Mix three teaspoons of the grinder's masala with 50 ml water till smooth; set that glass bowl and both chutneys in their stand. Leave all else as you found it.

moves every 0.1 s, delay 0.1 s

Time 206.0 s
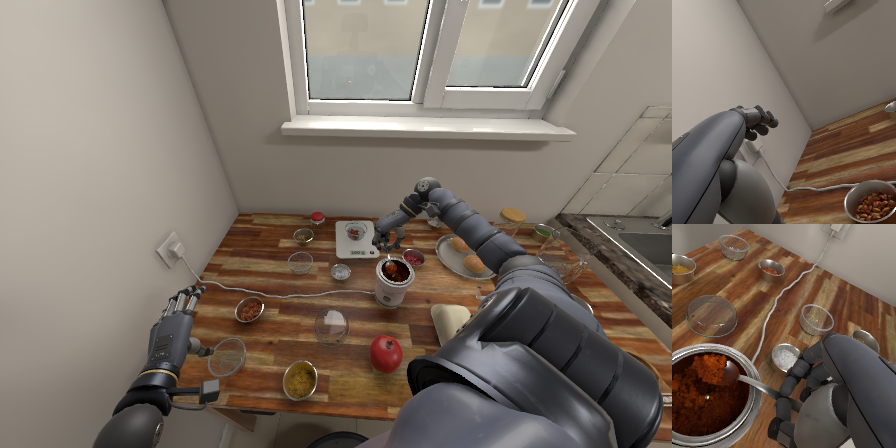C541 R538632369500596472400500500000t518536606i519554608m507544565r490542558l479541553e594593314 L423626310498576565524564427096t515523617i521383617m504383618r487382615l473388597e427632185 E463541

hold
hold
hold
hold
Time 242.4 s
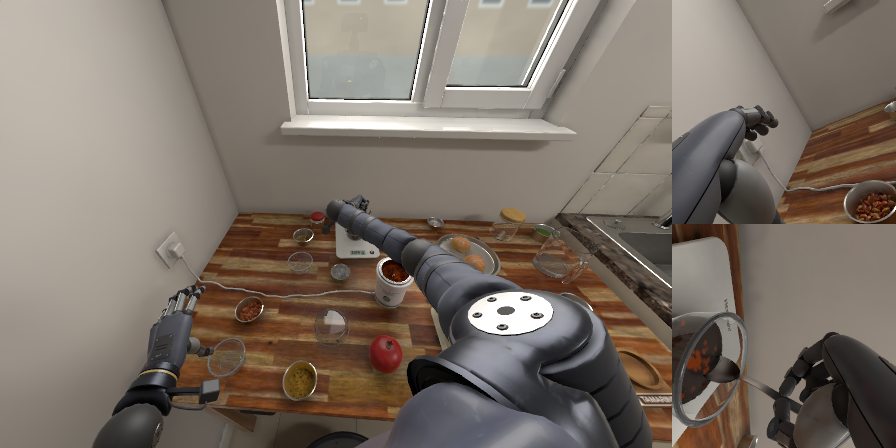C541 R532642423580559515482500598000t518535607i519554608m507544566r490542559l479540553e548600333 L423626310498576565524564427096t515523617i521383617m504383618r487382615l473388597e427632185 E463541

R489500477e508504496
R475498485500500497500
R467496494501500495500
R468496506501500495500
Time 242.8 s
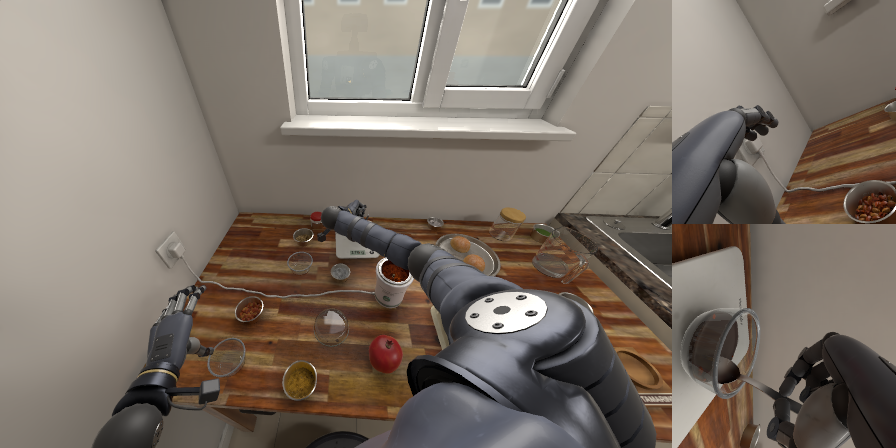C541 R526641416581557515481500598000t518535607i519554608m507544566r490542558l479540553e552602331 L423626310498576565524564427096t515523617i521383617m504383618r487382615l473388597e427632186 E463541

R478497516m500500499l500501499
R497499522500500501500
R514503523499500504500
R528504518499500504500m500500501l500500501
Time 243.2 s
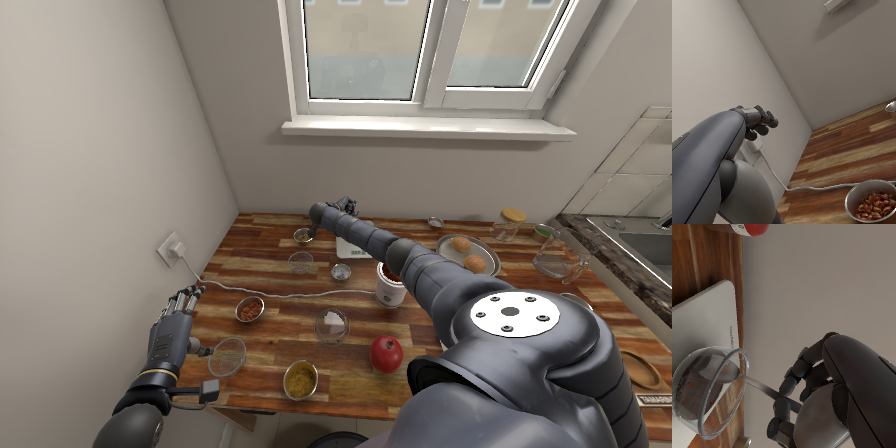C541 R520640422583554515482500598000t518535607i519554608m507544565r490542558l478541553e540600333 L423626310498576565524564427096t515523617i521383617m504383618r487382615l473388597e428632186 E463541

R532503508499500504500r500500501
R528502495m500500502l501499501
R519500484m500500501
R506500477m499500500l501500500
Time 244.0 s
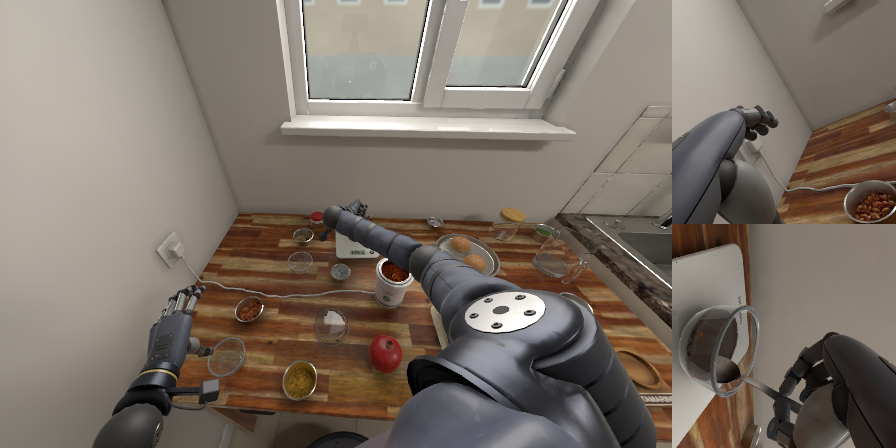C541 R527641416580557515481500598000t518535607i519554608m507544566r490542558l479541553e553602331 L423626310498576565524564427096t515523617i521383617m504383618r487382615l473388597e427632186 E463541

R474496513501501496500r500501500
R491499521500500499500
R508502524499500502500r500500499l500500499
R524503519499500504500e509491506
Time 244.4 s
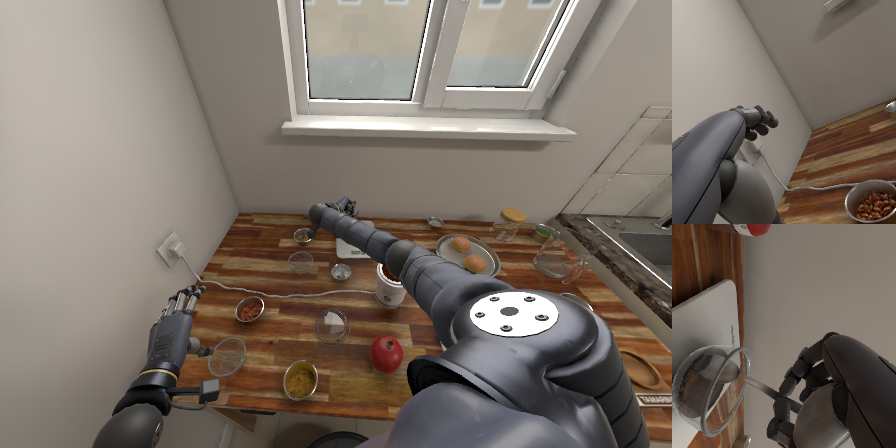C541 R520641422583554515482500598000t518535607i519554608m507544566r490543559l479541553e540601333 L423626310498576565524564427096t515523617i521383617m504383618r487382615l473388597e428632186 E463541

R532503511499500505500
R531502499l501500501
R523501488500499502500l501500500
R510500479t500504498
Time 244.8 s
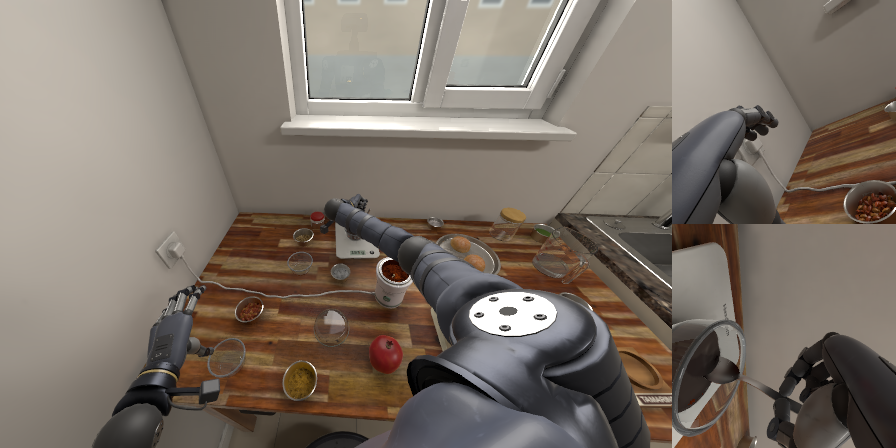C541 R530642425580558514482501598000t518535607i519554608m507544566r490542558l478541553e546599334 L423626310498576565524564427096t515523617i521383617m504383618r487382615l473388597e427632185 E463541

R497499476
R482499480500500498500
R474498487501501497500
R480498493
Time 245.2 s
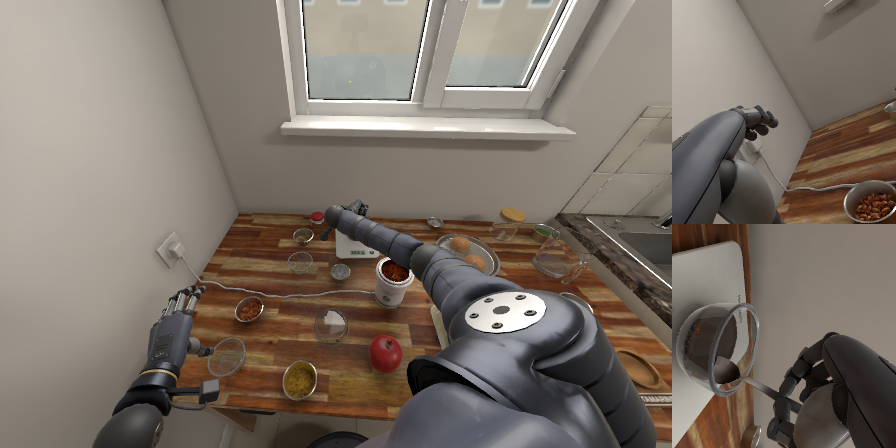C541 R528642416580558515481500598000t518535607i519554608m507544566r490542558l479541553e553602331 L423626310498576565524564427096t515523617i521383617m504383618r487382615l473388597e427632186 E463541

R492498498
R500499500500500499500
hold
hold
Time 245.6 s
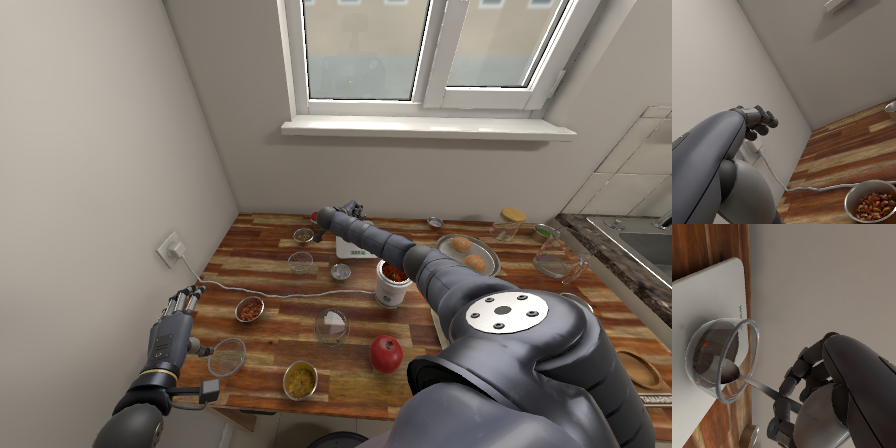C541 R525641415581556515482500598000t518535607i519554608m507544566r490542558l479541553e550602331 L423626310498576565524564427096t515523617i521383617m504383618r487382615l473388597e427632185 E463541

hold
hold
R513501504499500502500
R525502509499500503500
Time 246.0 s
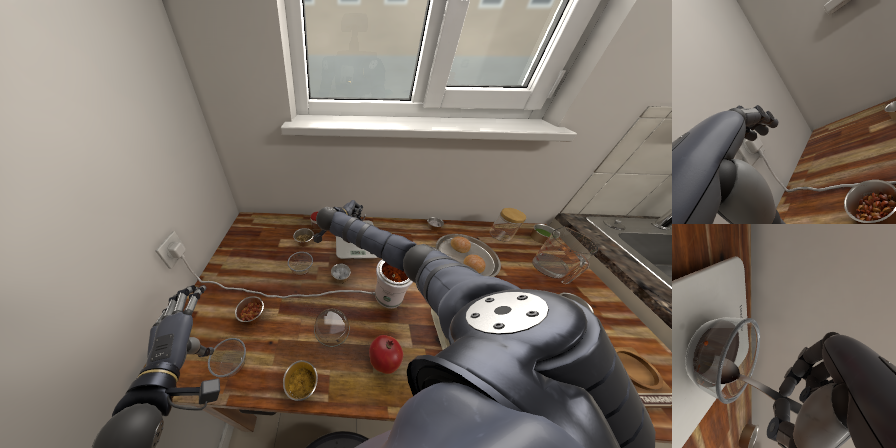C541 R525641415581556515482500598000t518535607i519554608m507544566r490542558l479541553e550602331 L423626310498576565524564427096t515523617i521383617m504383618r487382615l473388597e427632185 E463541

R524501517
R512501522500500501500
R495501522t499504497
R482500518
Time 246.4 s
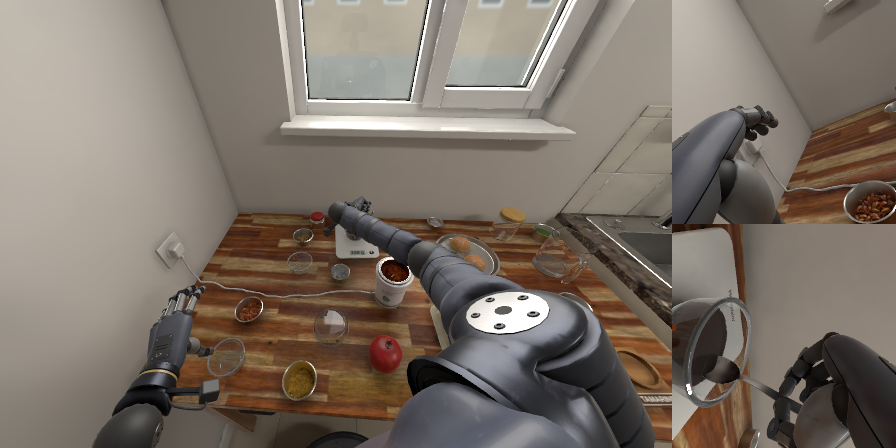C541 R533642423580559514482501598000t518535607i519554608m507544566r490542558l479541553e552600332 L423626310497576565524564427096t515523617i521383617m504383618r487382615l473388597e427632185 E463541

R473497507501500498500r500500501l500500501
R469496495501500496500m499500501
R473496484501499496500
R483496477501499496500
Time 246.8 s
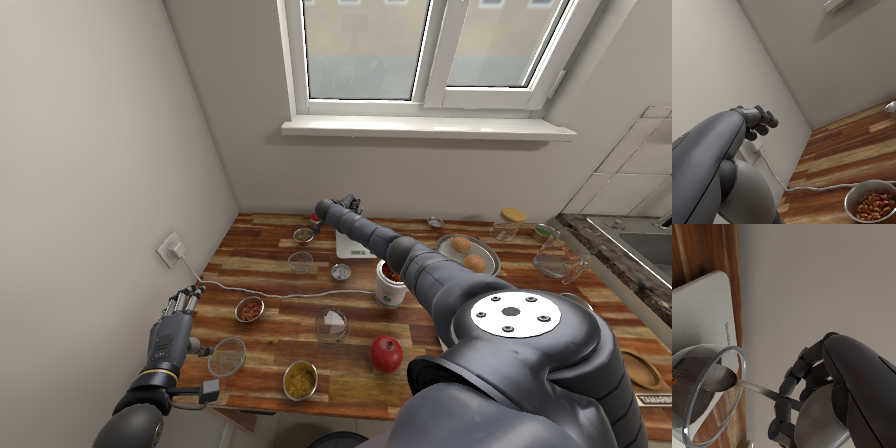C541 R522641424582556514482501598000t517535606i519554608m506544566r490542559l478541553e540599334 L423626310498576565524564427096t515523617i521383617m504383618r487382615l473388597e427632185 E463541

R501499476501500499500e519507495
R518502481500501502500m500500499r500500499
R530504492499500504500t501505498
R534504503498500505500
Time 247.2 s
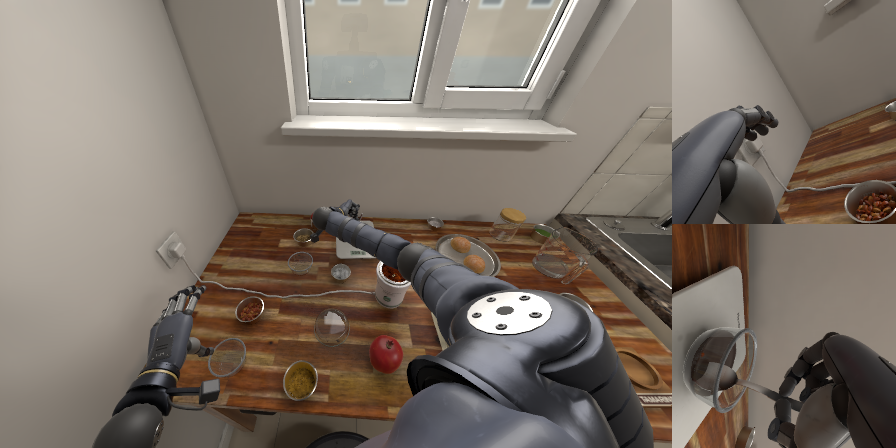C541 R524641416582555515482500598000t518535606i519554608m506544566r490542559l478541554e546602332 L423626310498576565524564427096t515523617i521383617m504383618r487382615l473388597e427632186 E463541

R527502514l500500499
R515501521
R499500523
R486499520
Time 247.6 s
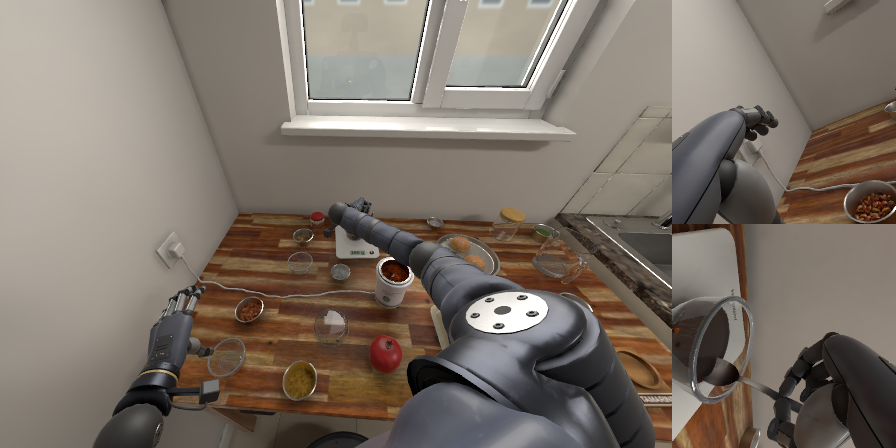C541 R533642422580559514482501598000t518535606i519554608m506544565r490542558l478541553e553601332 L423626310498576565524564427096t515523617i521383617m504383618r487382615l473388597e427632185 E463541

R475498510501500499500
R470497499501500497500m500500501r500500501l501500501
R471495487501500496500i501495497
R478495479501500495500m500501500l501500500
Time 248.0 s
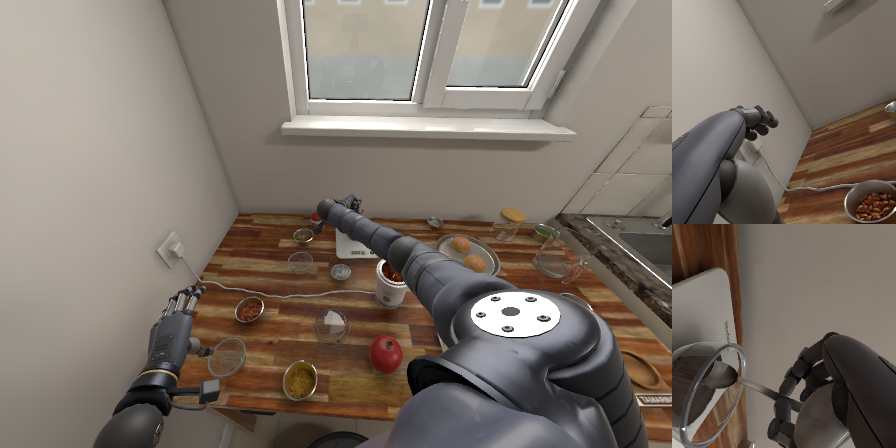C541 R524642426581557514482500598000t518535606i519554609m506544566r490542558l478541553e541599334 L423626310498576565524564427096t515523617i521383617m504383618r487382615l473388597e427632185 E463541

R495498476501500498500r500500499
R513501479500500501500
R529504489499500504500
R535505499499500505500e535498497
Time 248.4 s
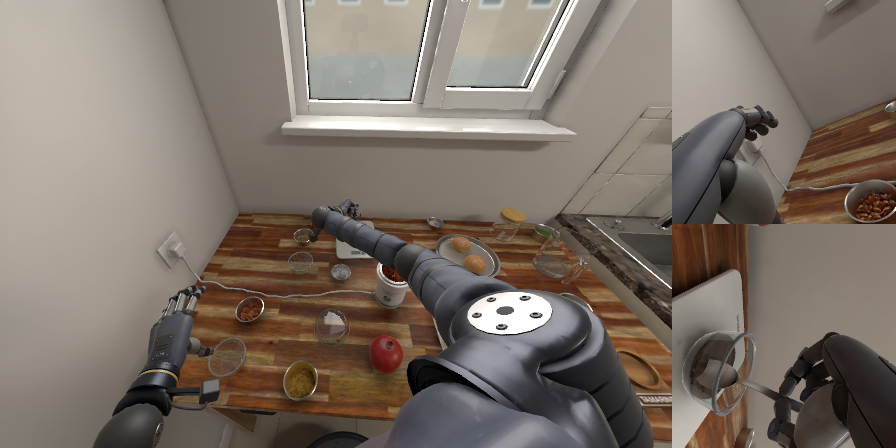C541 R523641416582555515482500598000t518535606i519554608m506545565r490542558l479541553e545602332 L423626310498576565524564427096t515523617i521383617m504383618r487382615l473388597e428632185 E463541

R529503511499500503500
R518501519
R503500522
R490499522
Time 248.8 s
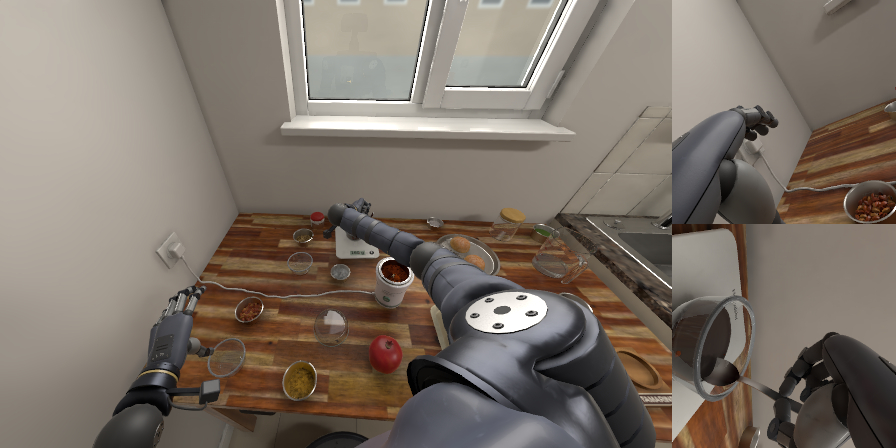C541 R533642420580558515482500598000t518535606i519554608m506545565r490542558l479541553e553601331 L423626310498576565524564427096t515523617i521383617m504383618r487382615l473388597e427632185 E463541

R479499514
R472498503501500499500
R470496490501500496500
R474495480501500494500
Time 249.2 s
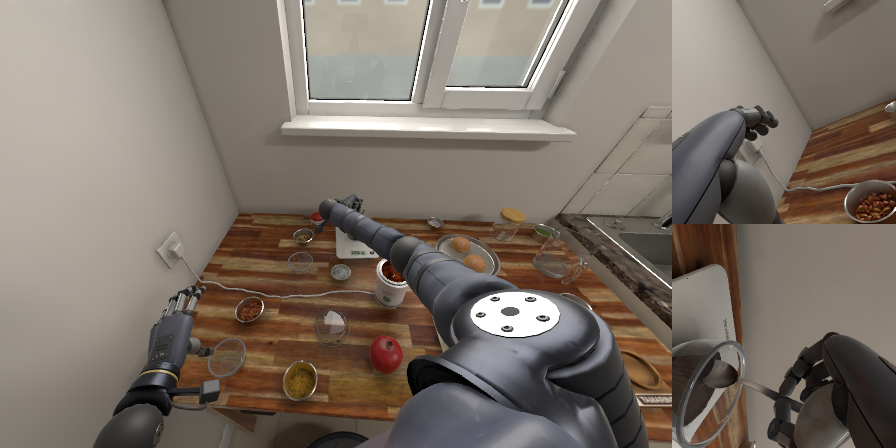C541 R524642425581557514482500598000t518535606i519554608m506545565r490542558l479541553e542599334 L423626310498576565524564427096t515523617i521383617m504383618r487382615l473388597e427632185 E463541

R489496476
R507500477500500500500
R525504486499500504500
R534505496499500506500
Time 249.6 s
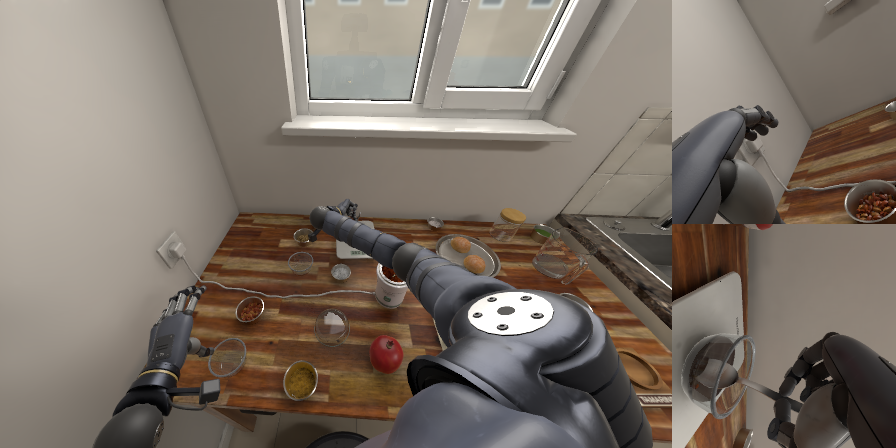C541 R522641416582554515482500598000t518535606i519554608m506545565r490542558l479541553e544602332 L423626310498576565524564427096t515523617i521383617m504383618r487382615l473388597e428632185 E463541

R532503508499500504500m500499501r500500501l500500501
R522501517
R508500522m501500500
R495500522m500500499r500500499l500500499
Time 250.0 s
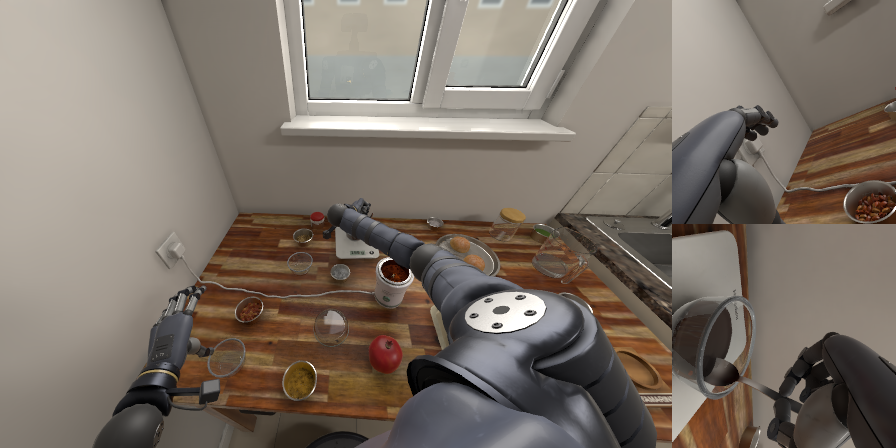C541 R533642421580558515482500598000t518535606i519554608m506544566r490542559l478541554e553602331 L423626310498576565524564427096t515523617i521383617m504383618r487382615l473388597e427632185 E463541

R482499516
R474499507
R470497494501500497500m500500501
R471495483502500494500e485502499
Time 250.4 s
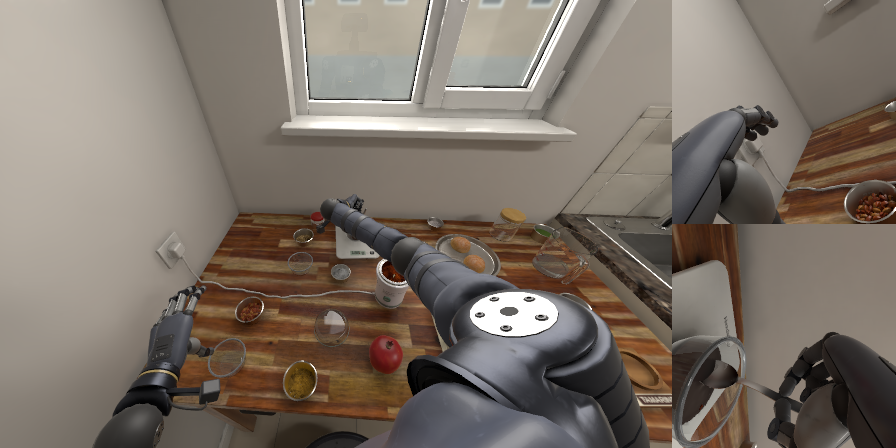C541 R525642426580558514482501598000t518535606i519554608m506544565r490542558l478541553e543599334 L423626310498576565524564427096t515523617i521383617m504383618r487382615l473388597e427632185 E463541

R483496477m500501500
R501498476
R521503483499500503500
R533505493498500505500m500500501r500500501l501500501
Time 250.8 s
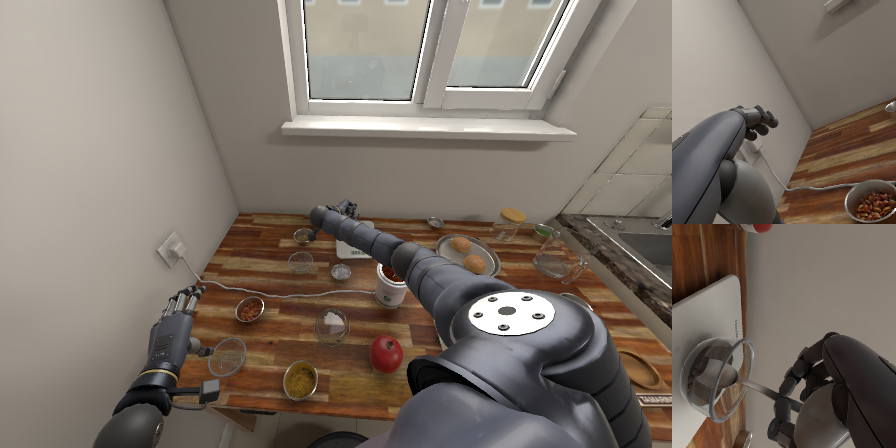C541 R521641417582554516481500598000t518535606i519554608m506545565r490542558l478541553e543602332 L423626310498576565524564427096t515523617i521383617m504383618r487382615l473388597e428632185 E463541

R534503505499501504500
R525501514
R511500521
R499500523m500500499r499500499
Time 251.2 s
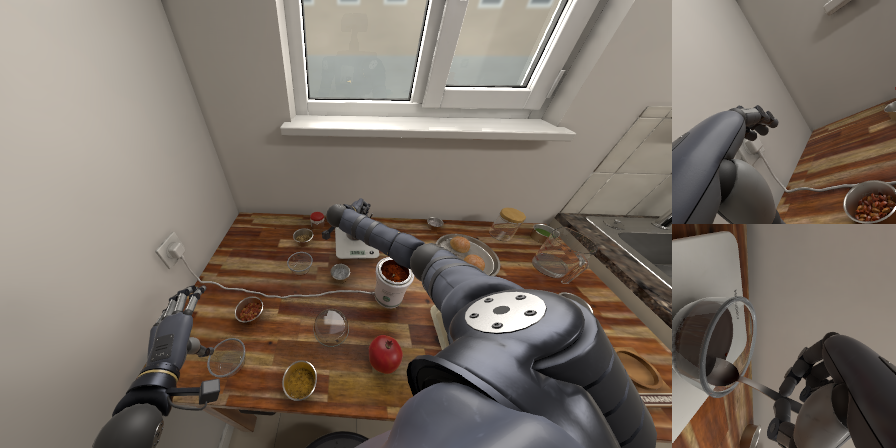C541 R533642420580558514482500598000t518535606i519554608m506544566r490542559l479541553e553602331 L423626310498576565524564427096t515523617i521383617m504383618r487382615l473388597e427632185 E463541

R486500519l500500499
R476499510
R469497497501499498500m500500501r500500501l500500501
R469495486501500495500
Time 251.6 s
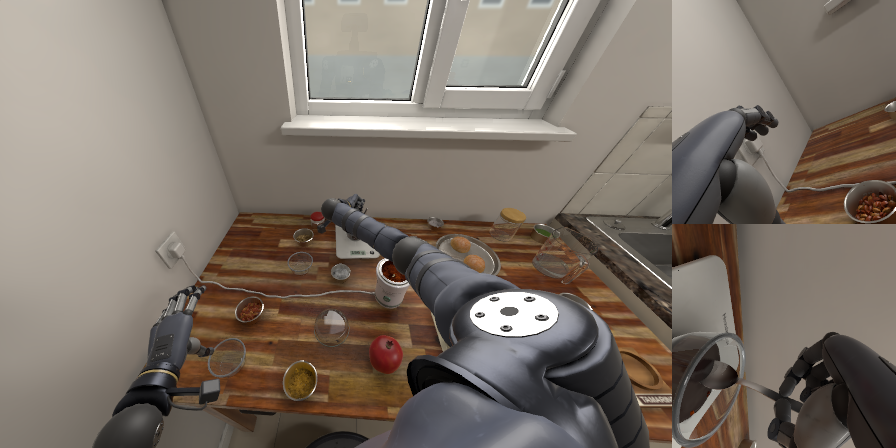C541 R526642426580558514482500598000t518535606i519554608m506544565r490542558l478541553e543599334 L423626310498576565524564427096t515523617i521383617m504383618r487382615l473388597e427632185 E463541

R480495478501500495500l501500500
R493497476m500500499r500500499
R501499484500500499500
hold
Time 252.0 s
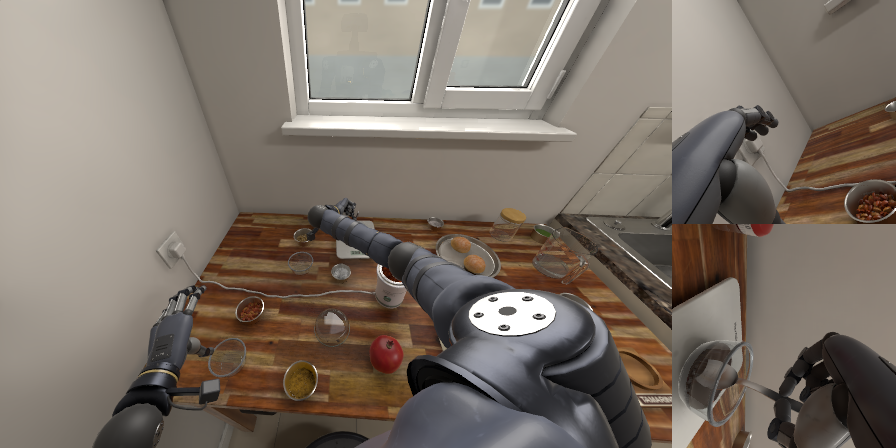C541 R519640417583553515482500598000t518535606i519554608m506544566r490542559l479541553e541602332 L423626310498576565524564427096t515523617i521383617m504383618r487382615l473388597e428632186 E463541

Rm500500501
hold
R499500500m499500500
Rm500500499
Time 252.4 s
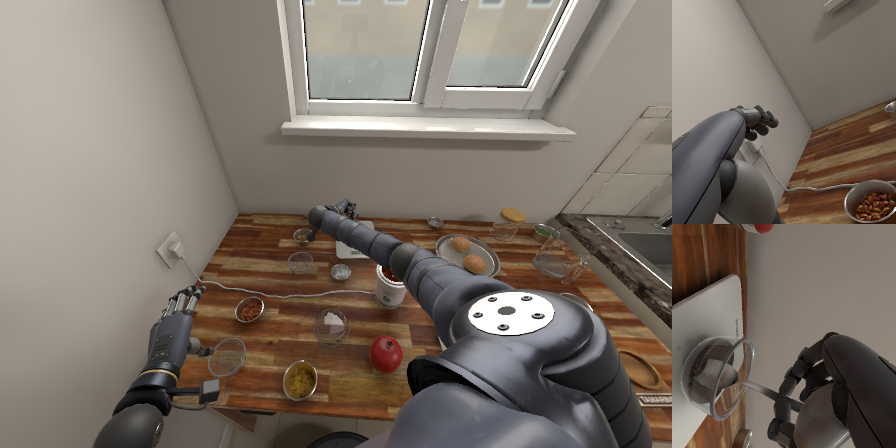C541 R519640417583553515482500598000t518535606i519554608m507544566r490542558l479541553e542602332 L423626310498576565524564427096t515523617i521383617m504383618r487382615l473388597e428632185 E463541

Rr500501499
hold
hold
hold
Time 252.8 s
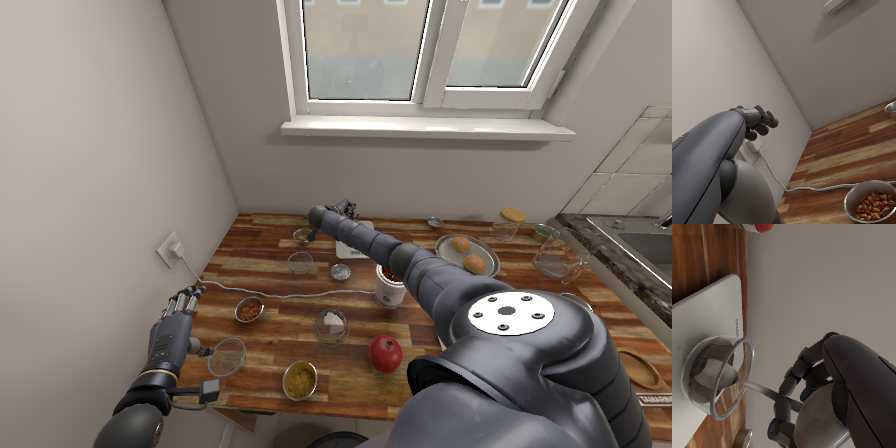C541 R519640417583553515482500598000t518535606i519554608m507544565r490542558l479541553e542602332 L423626310498576565524564427096t515523617i521383617m504383618r487382615l473388597e427632185 E463541

hold
hold
hold
hold
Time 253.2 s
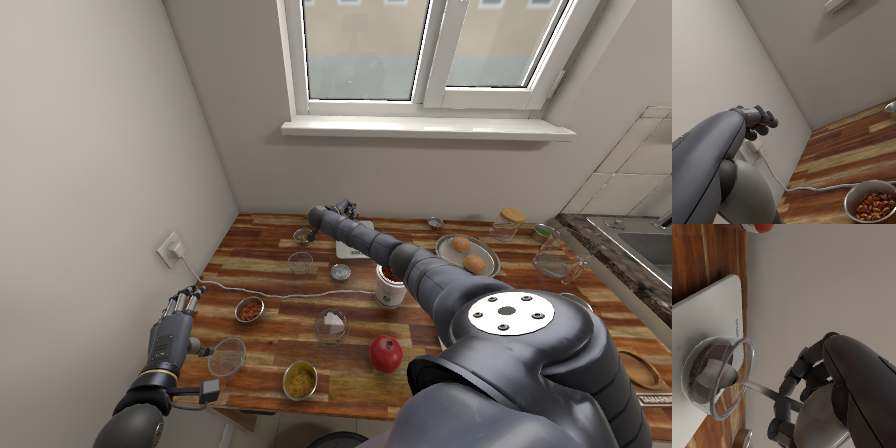C541 R519640417583553515482500598000t518535606i519554608m507544565r490542558l479541553e542602332 L423626310498576565524564427096t515523617i521383617m504383618r487382615l473388597e427632185 E463541

hold
hold
hold
hold
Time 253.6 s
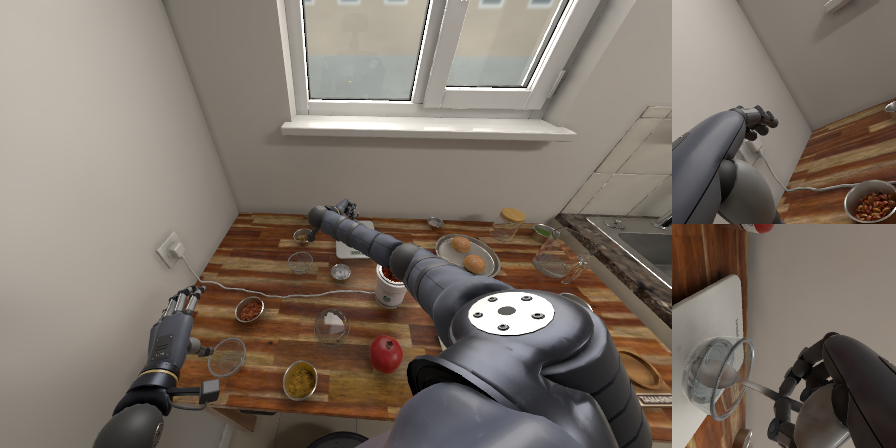C541 R519640417583553515482500598000t518535606i519554608m507544565r490542558l479541553e542602332 L423626310498576565524564427096t515523617i521383617m504383618r487382615l473388597e427632185 E463541

hold
hold
hold
hold
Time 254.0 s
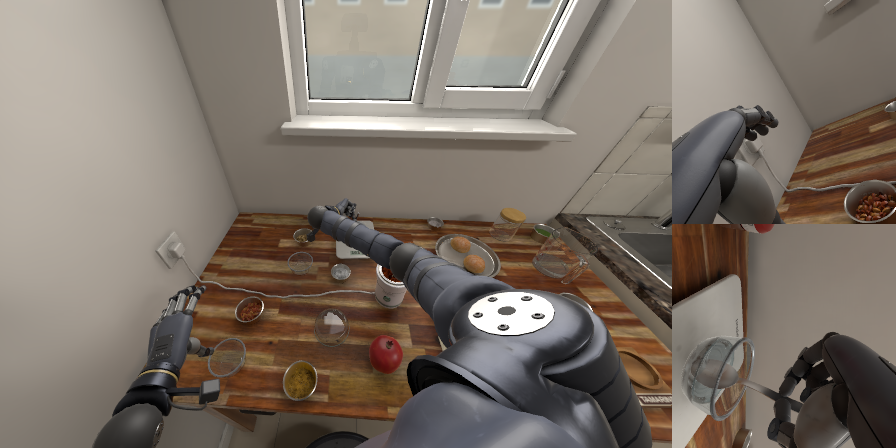C541 R519640417583553515482500598000t518535606i519554608m507544565r490542558l479541553e542602332 L423626310498576565524564427096t515523617i521383617m504383618r487382615l473388597e427632185 E463541

hold
hold
hold
hold
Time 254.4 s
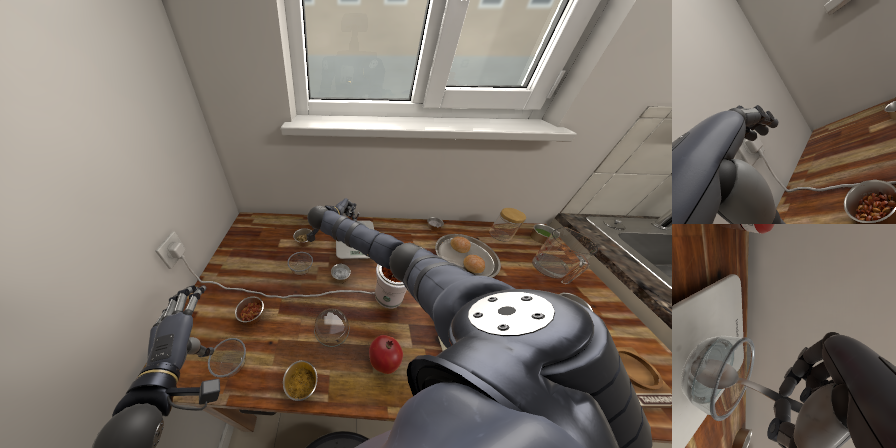C541 R519640417583553515482500598000t518535606i519554608m507544565r490542558l479541553e542602332 L423626310498576565524564427096t515523617i521383617m504383618r487382615l473388597e427632185 E463541

hold
hold
hold
hold
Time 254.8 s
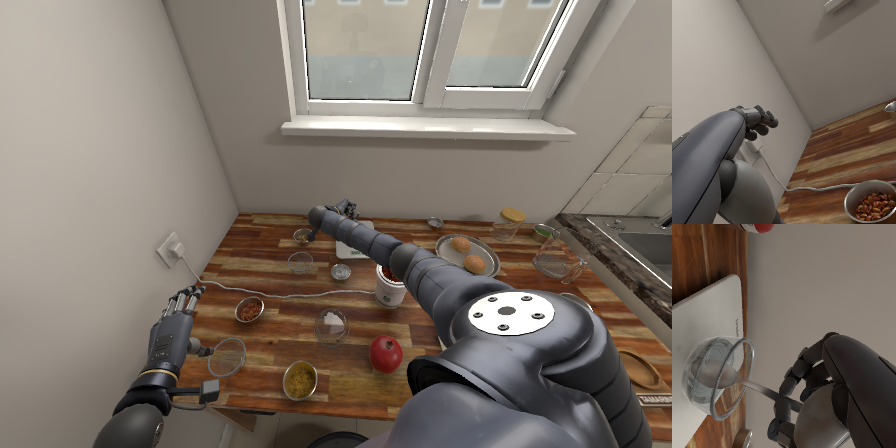C541 R519640417583553515482500598000t518535606i519554608m507544565r490542558l479541553e542602332 L423626310498576565524564427096t515523617i521383617m504383618r487382615l473388597e427632185 E463541

hold
hold
hold
hold
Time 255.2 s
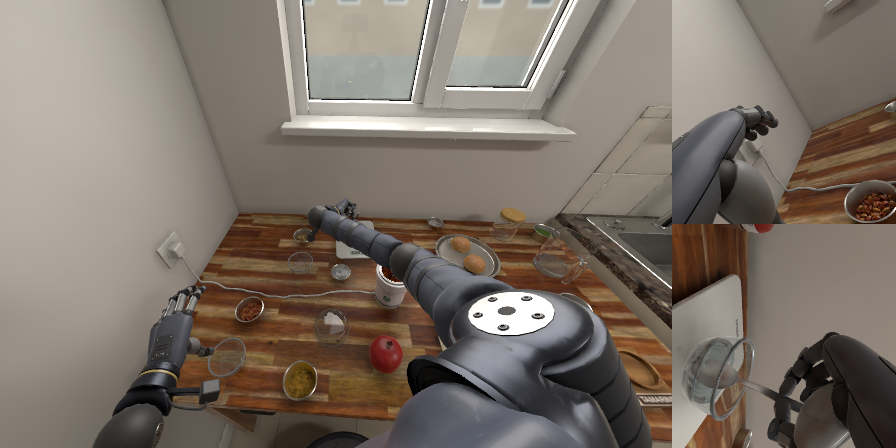C541 R519640417583553515482500598000t518535606i519554608m507544565r490542558l479541553e542602332 L423626310498576565524564427096t515523617i521383617m504383618r487382615l473388597e427632185 E463541

hold
hold
hold
hold
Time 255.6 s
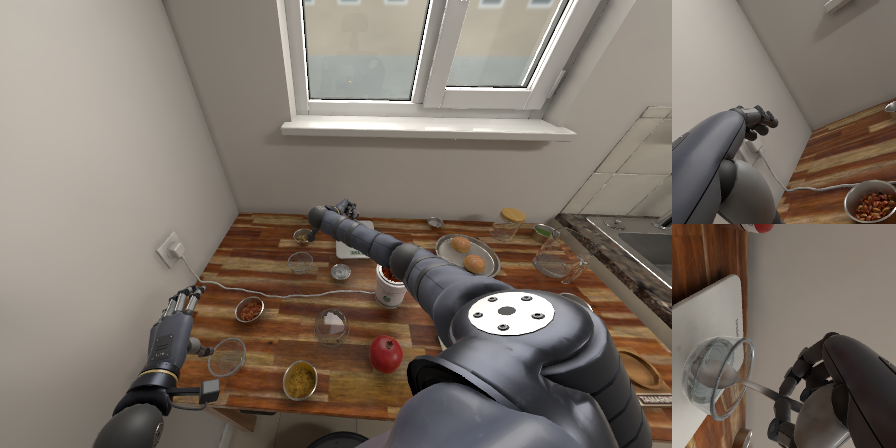C541 R519640417583553515482500598000t518535606i519554608m507544565r490542558l479541553e542602332 L423626310498576565524564427096t515523617i521383617m504383618r487382615l473388597e427632185 E463541

hold
hold
hold
hold
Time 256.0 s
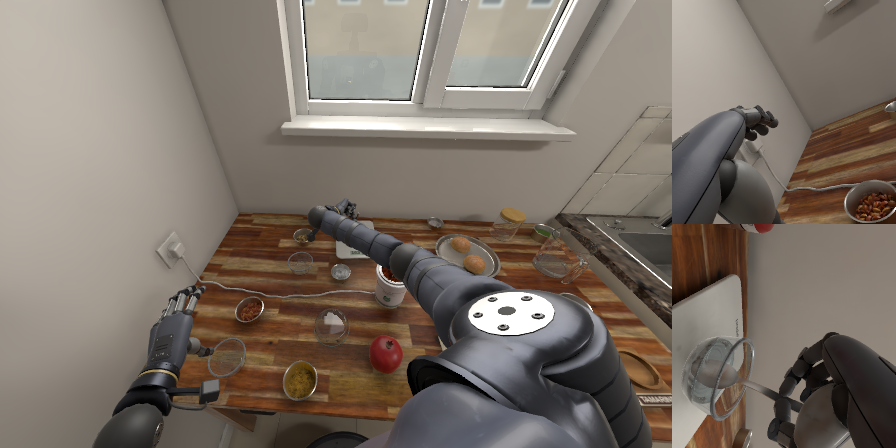C541 R519640417583553515482500598000t518535606i519554608m507544565r490542558l479541553e542602332 L423626310498576565524564427096t515523617i521383617m504383618r487382615l473388597e427632185 E463541

hold
hold
hold
hold
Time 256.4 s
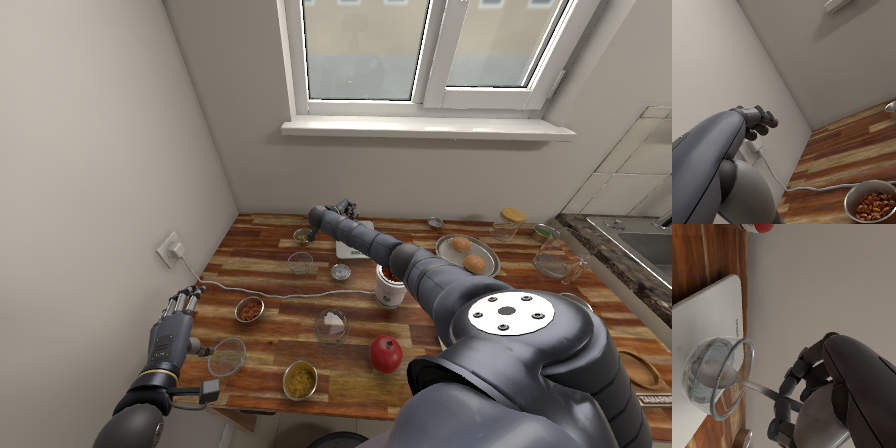C541 R519640417583553515482500598000t518535606i519554608m507544565r490542558l479541553e542602332 L423626310498576565524564427096t515523617i521383617m504383618r487382615l473388597e427632185 E463541

R503499501500500501500
R507497503
R511496505500500502500
R513495507499500503500
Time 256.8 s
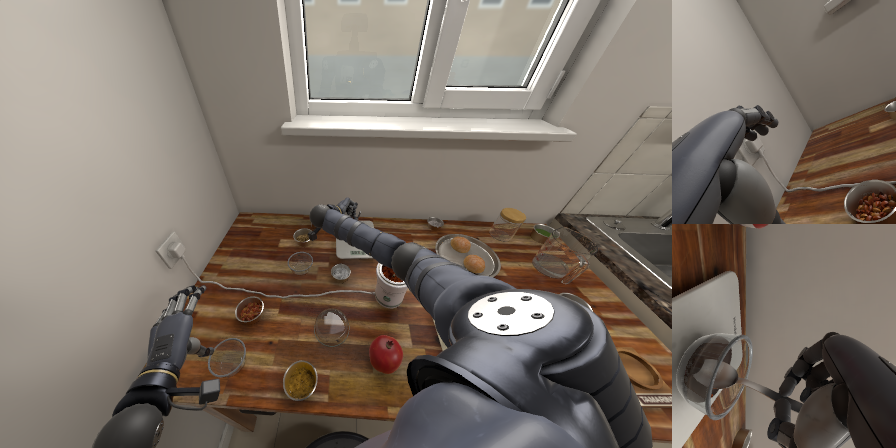C541 R521640418583554515482500598000t518535606i519554608m507544565r490542558l479541553e543602332 L423626310498576565524564427096t515523617i521383617m504383618r487382615l473388597e427632185 E463541

R514494507499500504500
R511492506499500504500e513494503
R509491504499500504500e513493503
R507489503499500504500
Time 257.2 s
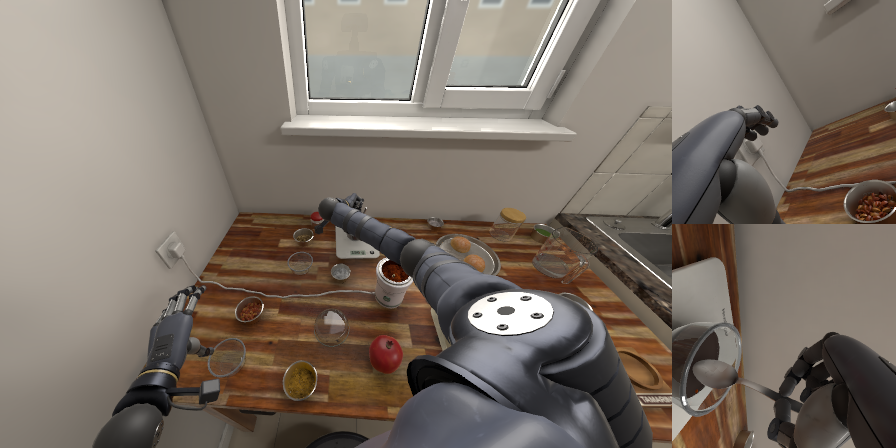C541 R526637421579559514482501598000t518535606i519554608m507544565r490542558l479541553e548600333 L423626310498576565524564427096t515523617i521383617m504383618r487382615l473388597e427632185 E463541

R505488501499500504500
R504488501499500505500
R505489501499500507500
R506490501498500509500
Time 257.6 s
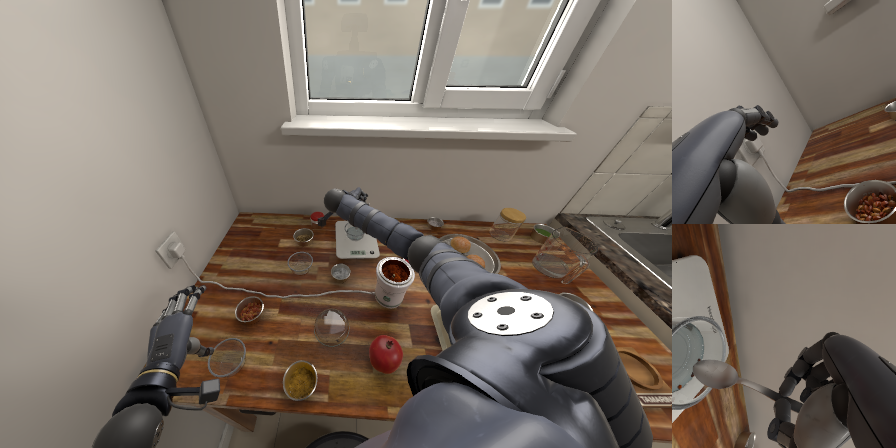C541 R528633421576564513482501598000t518535606i519554608m507544565r490542558l479541553e552598334 L423626310498576565524564427096t515523617i521383617m504383618r487382615l473388597e427632185 E463541

R508491502497500512500
R510493502496500515500
R511494502496500516500
R511494502496500517500
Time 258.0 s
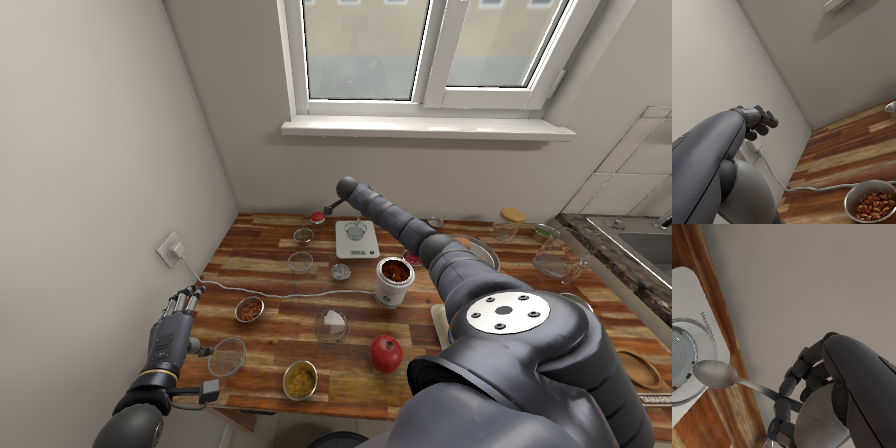C541 R531630422564576511481502598000t518535606i519554608m507544565r490542558l479541553e559596333 L423626310498576565524564427096t515523617i521383617m504383618r487382615l473388597e427632185 E463541

R511494503496500518500
R511494503496500518500
R511495502495500517500
R511495502495500517500
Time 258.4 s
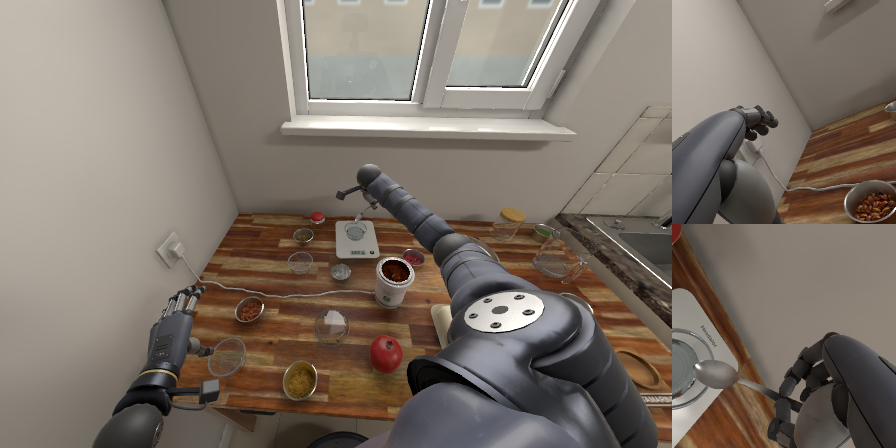C541 R535628423539592505481503598000t518535606i519554608m507544565r490542558l479541553e566595332 L423626310498576565524564427096t515523617i521383617m504383618r487382615l473388597e427632185 E463541

R511496503496500517500
R511496503496500517500
R509496502497500514500
R506497501498500510500
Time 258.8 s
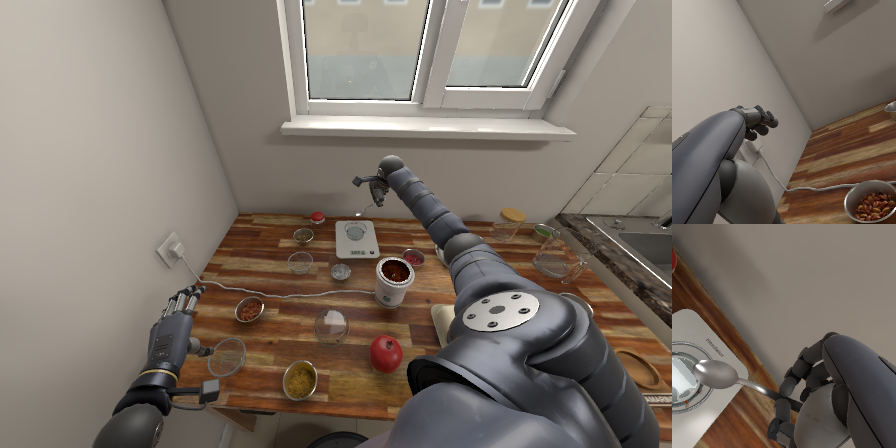C541 R539626424514599499480504598000t518535606i519554608m507544565r490542558l479541553e571593331 L423626310498576565524564427096t515523617i521383617m504383618r487382615l473388597e427632185 E463541

R503499500
hold
R499500500500500500500
hold
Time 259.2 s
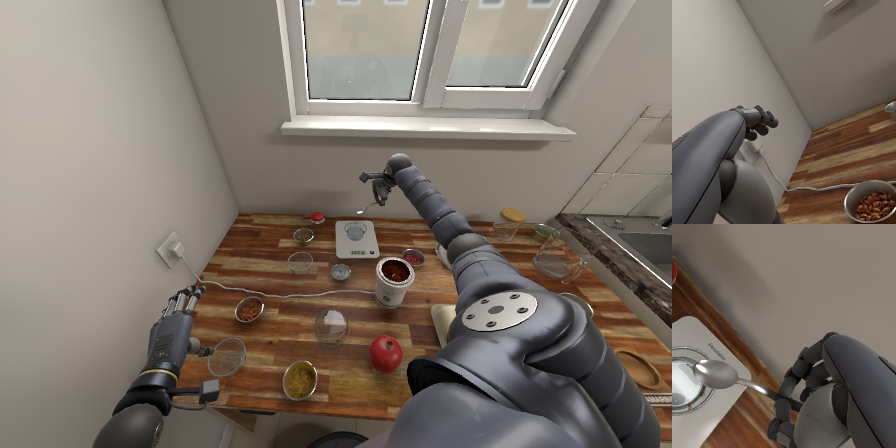C541 R540626424508600497479504598000t518535606i519554608m507544565r490542558l479541553e573593330 L423626310498576565524564427096t515523617i521383617m504383618r487382615l473388597e427632185 E463541

hold
R500499500
hold
hold
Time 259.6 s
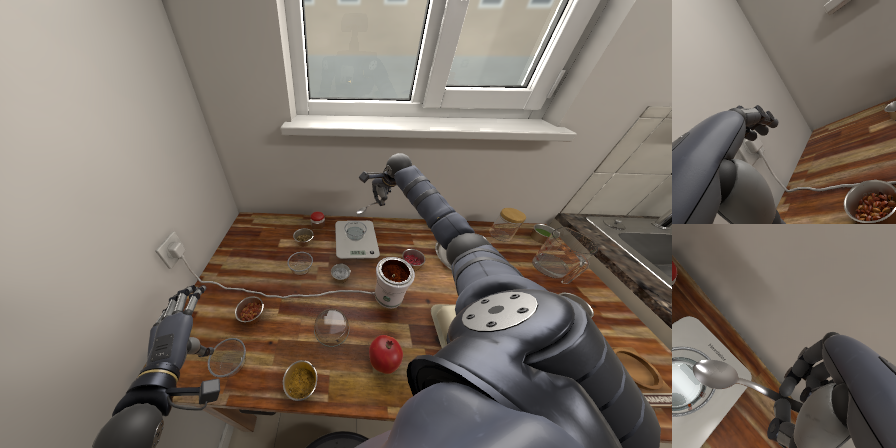C541 R540626424508600497479504598000t518535606i519554608m507544565r490542558l479541553e572593330 L423626310498576565524564427096t515523617i521383617m504383618r487382615l473388597e427632185 E463541

hold
hold
hold
hold
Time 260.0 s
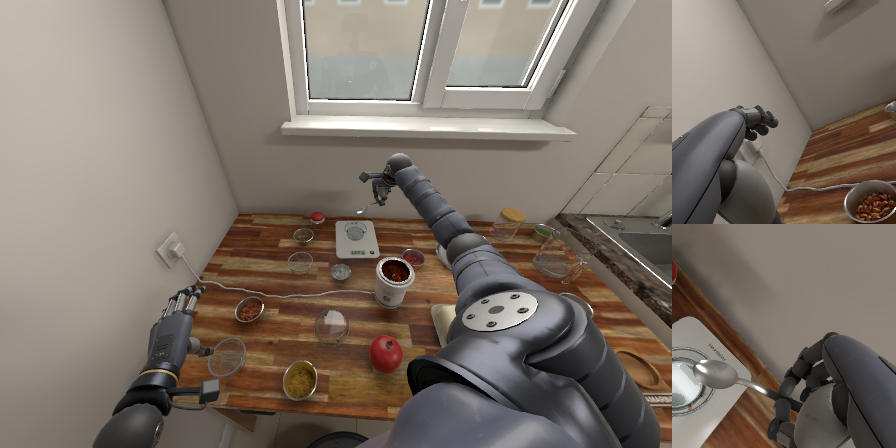C541 R540626424508600497479504598000t518535606i519554608m507544565r490542558l479541553e572593330 L423626310498576565524564427096t515523617i521383617m504383618r487382615l473388597e427632185 E463541

hold
hold
hold
hold
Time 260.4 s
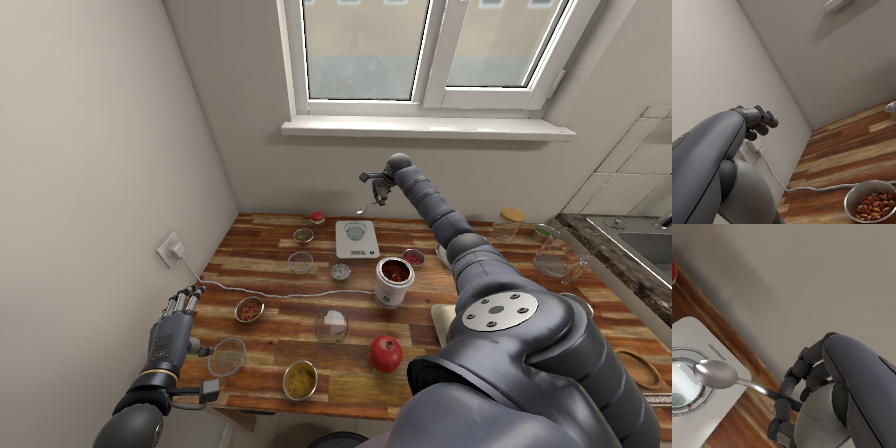C541 R540625424508600497479504598000t518535606i519554608m507544565r490542558l479541553e572593330 L423626310498576565524564427096t515523617i521383617m504383618r487382615l473388597e427632185 E463541

hold
hold
hold
hold
